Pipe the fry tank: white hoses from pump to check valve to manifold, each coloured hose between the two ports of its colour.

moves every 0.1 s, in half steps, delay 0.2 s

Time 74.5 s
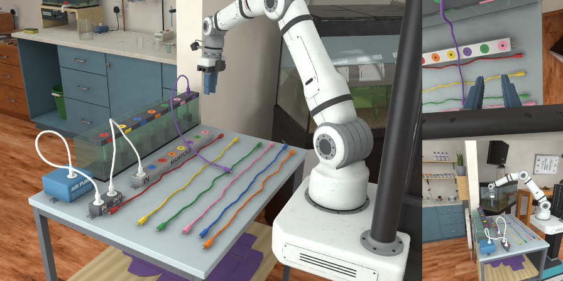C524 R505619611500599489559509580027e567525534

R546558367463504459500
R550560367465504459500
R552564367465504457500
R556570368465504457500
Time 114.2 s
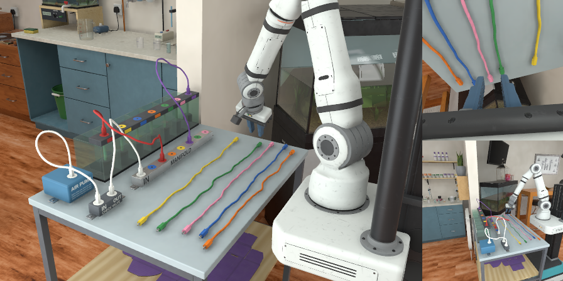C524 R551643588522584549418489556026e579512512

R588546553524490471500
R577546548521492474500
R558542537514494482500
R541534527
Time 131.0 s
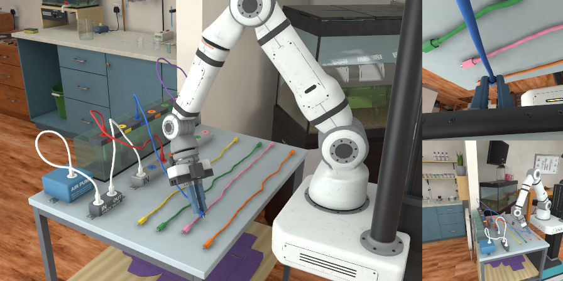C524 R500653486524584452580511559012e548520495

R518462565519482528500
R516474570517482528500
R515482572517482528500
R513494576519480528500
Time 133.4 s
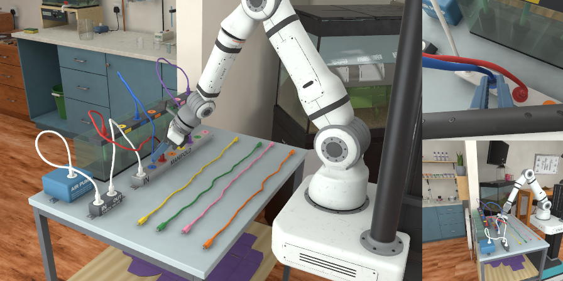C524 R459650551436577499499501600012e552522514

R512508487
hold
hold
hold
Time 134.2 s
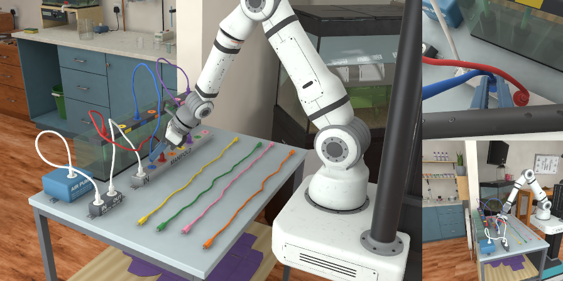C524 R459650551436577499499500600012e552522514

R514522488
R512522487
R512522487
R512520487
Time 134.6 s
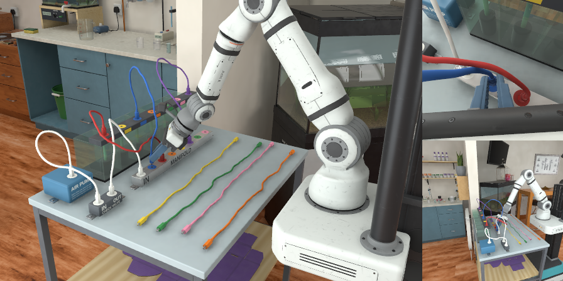C524 R459652551435576499499500600012e551524516

R514520488
R514522488
R514526488
R514526488
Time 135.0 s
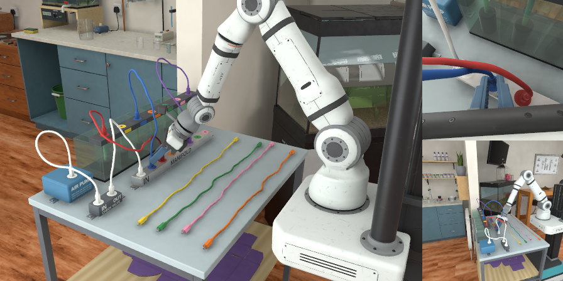C524 R459654551434575499499500600012e550525516

R514530488
R514532488
R514532488502496496500
hold
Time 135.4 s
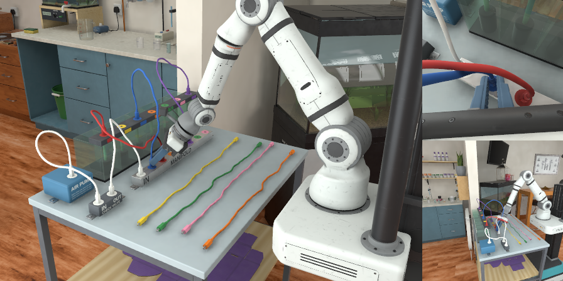C524 R459656551433575499499500600012e548526517

R512512487502496498500
hold
hold
hold
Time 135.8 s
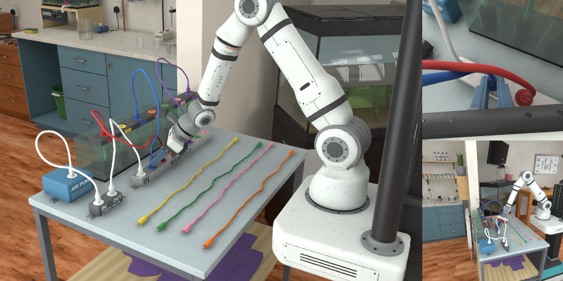C524 R459656551433575499498500600012e549526517

hold
hold
R514512488502496496500
R514512488502496496514
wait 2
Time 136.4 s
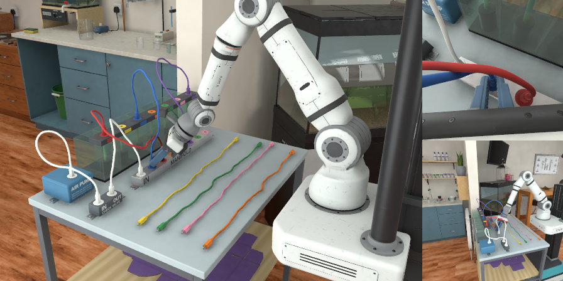C524 R459656551434575499499500600012e549526517

hold
hold
hold
hold
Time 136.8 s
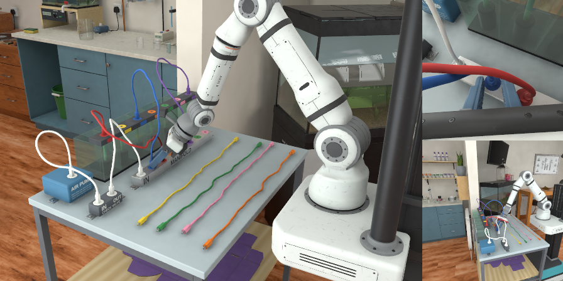C524 R459656551435576499499500600026e549526517

hold
R514510486
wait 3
R533492490
R557474493506494497500
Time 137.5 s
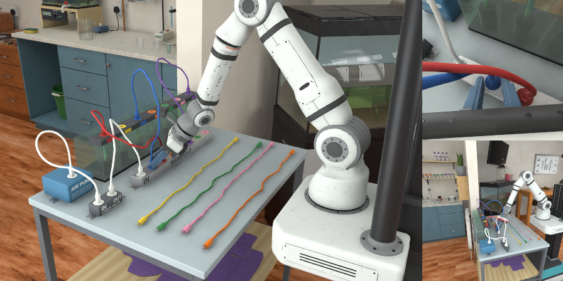C524 R459656550435576499499500600026e549526517

R586460504511488489500
R605460513517482480500
R616464524519480476500
R622468527521480474500
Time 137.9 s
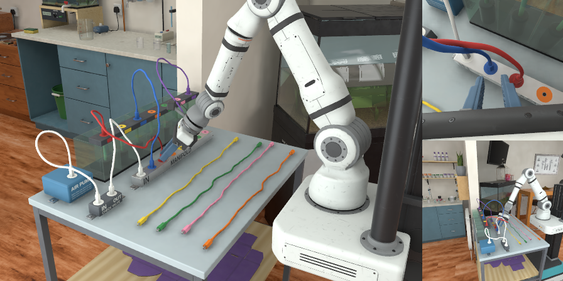C524 R473648553440580500494495600026e560518513

R623472531521478472500
R621476535522478470500
R614482540520480470500
R608488541520480470500
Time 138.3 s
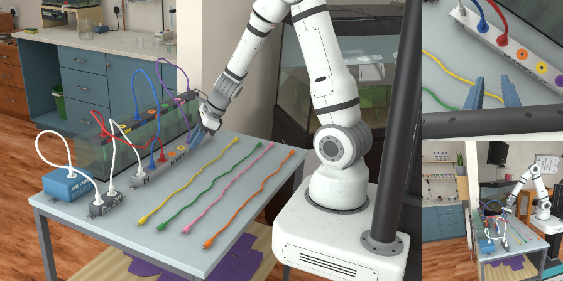C524 R496641559457590505481486597026e575511507

R598494542520478468500
R586500541520476468500
R572502539520478468500
R564504536520480468500
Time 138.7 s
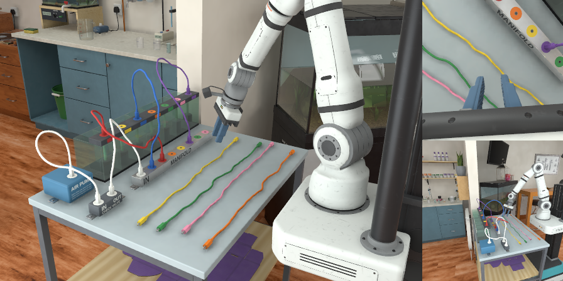C524 R514639567475596513466479592026e581509504

R556504533520480466500
R549502530520480466500
R541500527520482466500
R539498525520482466500
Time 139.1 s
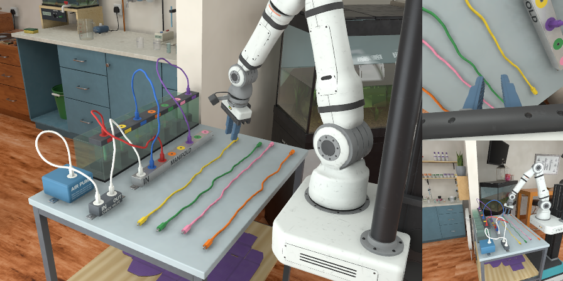C524 R525640574494597524449476583026e581509505

R537500527520482466500
R537502531520482466500
R538506537520482466500
R543510543520482468500
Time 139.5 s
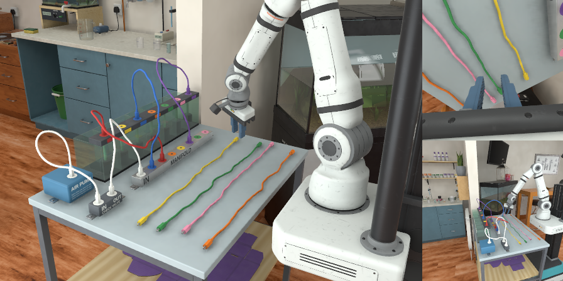C524 R531641580512592537434479572026e577510506

R548520550520482468500
R551530559520482466500
R553538565522482466500
R554540567522480468500
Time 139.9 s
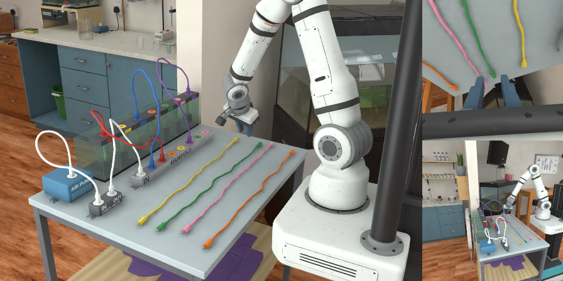C524 R539644589526582551421487560026e571514514

R553540563522482470500
R545540558519484474500
R535538546515490480500
R528532534510494487500
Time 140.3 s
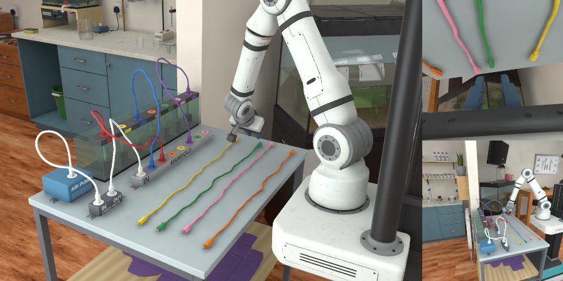C524 R547653601534569565413497549026e563523527

R520518519
hold
R508500501
hold
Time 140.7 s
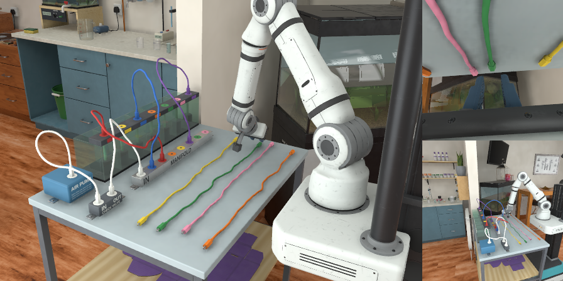C524 R550657606536564568412500547026e561527533

hold
R511512507
R514524514
R516530518502500498500
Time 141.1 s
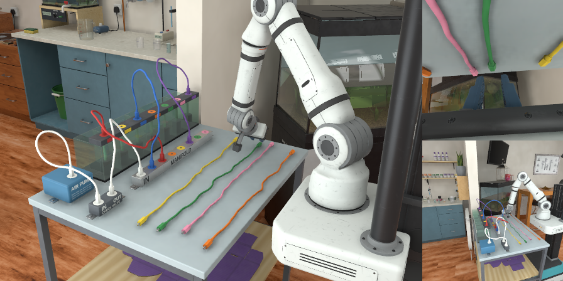C524 R550658606536564568412500547026e560528533

R514528518
R514524514
R513520512
R511510507
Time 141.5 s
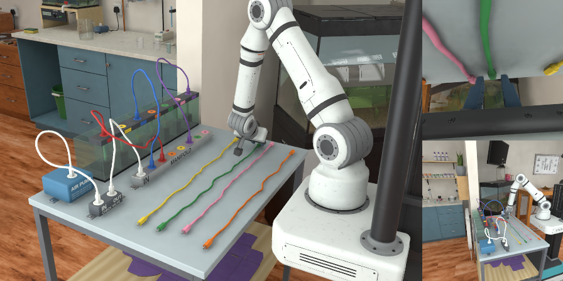C524 R552663609536564568412500547026e559532539

hold
hold
R508502501502500498474
hold
hold
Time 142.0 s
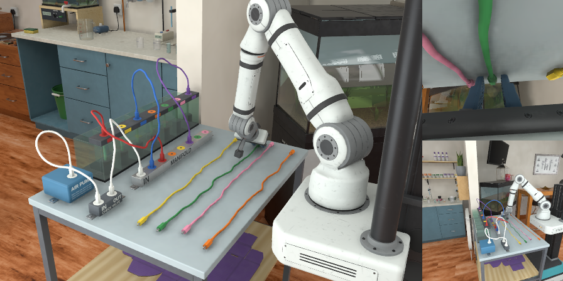C524 R552665609536564568412500547026e558533540

hold
hold
hold
R506478501498504504500
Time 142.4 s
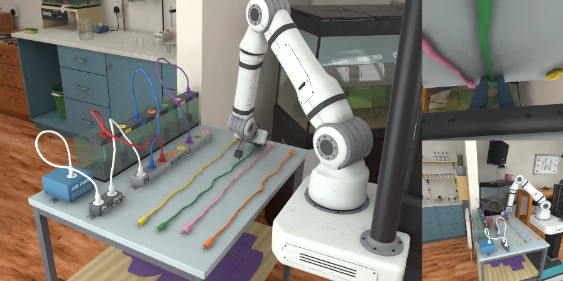C524 R552665609536564568412500547014e558534540

R500454500495508509500
R490434499490514519500
R482434496487518525500
R472434495484522530500
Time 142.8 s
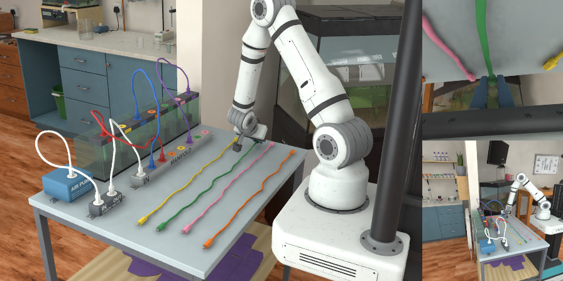C524 R551657609536569563414497551014e563527534

R467438490482524530500
R465444490482524530500
R463454489483524528500
R463464487483524528500
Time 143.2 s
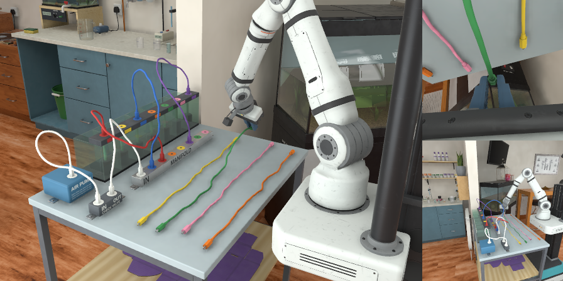C524 R542644608529582549425487565014e571518523

R463472487482524530500
R465484486480524530500
R467490488480524530500
R467496486481524528500
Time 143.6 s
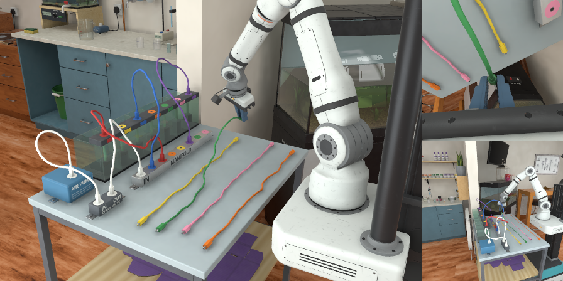C524 R533637607517592536441480578014e574515520

R467498486483524528500
R465498486482524530500
R467498486482524530500
R467498486482524530500
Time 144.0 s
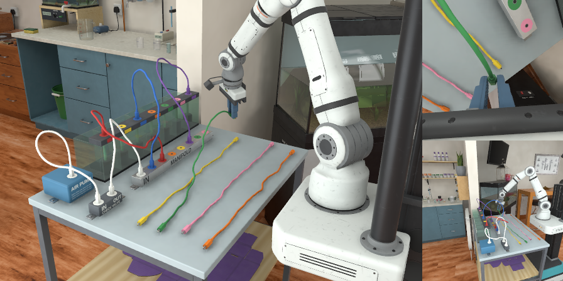C524 R523634607502597525459478589014e575516521

R467498486484524530500
R467502488484524532500
R467506490484524532500
R464514494484524532500
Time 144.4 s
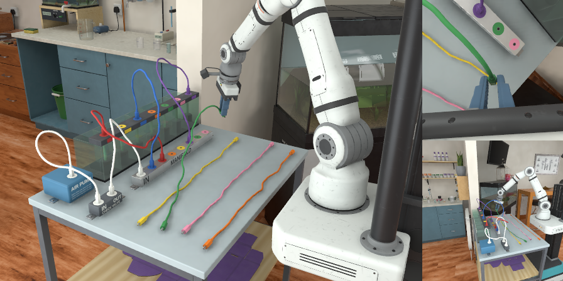C524 R514633606484597517480480596014e576516522

R464520498484524532500
R464530500486524533500
R464538502488520533500
R466546502488516533500
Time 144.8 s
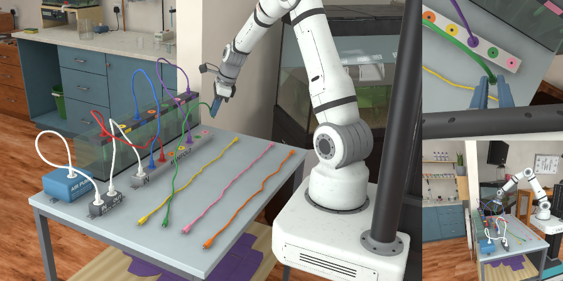C524 R505635608466593514500486599014e575518527

R469548504490516533500
R477548505492516533500
R484548502494514530500
R490546499497508522500
